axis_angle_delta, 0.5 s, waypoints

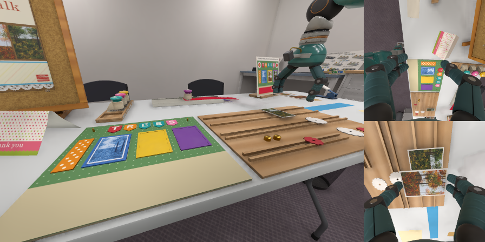R 504 -509 845, 1 0 -100, 100 1 1, 89, tips 0 -54 146, 12 52 146, -12 53 146. L 399 294 1045, 0 0 -100, 100 0 0, 67, tips 0 43 146, 12 -41 146, -12 -41 146. Base. Head -14 24. Camera 183 -23 929, 89 -23 -41, -25 -97 0

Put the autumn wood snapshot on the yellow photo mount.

right position: -2.6 20.2 0.0; rotation: 0.82 0.56 -0.05 0.6; gripper: 7.5; thumb: 0.0 0.3 0.0; index: 0.0 -0.2 0.0; middle: 0.0 -0.2 0.0
left gripper: 6.8; thumb: 0.0 0.0 0.0; index: 0.0 0.0 0.0; middle: 0.0 0.0 0.0
base: 0.0 0.0 0.0
